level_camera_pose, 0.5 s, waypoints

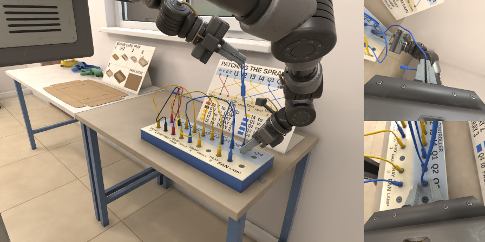R 212 402 710, -52 78 36, 57 0 82, 26. L 157 117 682, 87 50 -5, 49 -86 -13, 2. Base. Camera 1208, 1 40 92, 100 -1 0
R553600428448578536557500582026 L539529421587550495549414487002 B500500500

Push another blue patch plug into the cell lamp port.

R555597426448578536557501582030 L539529421587550495549414487000
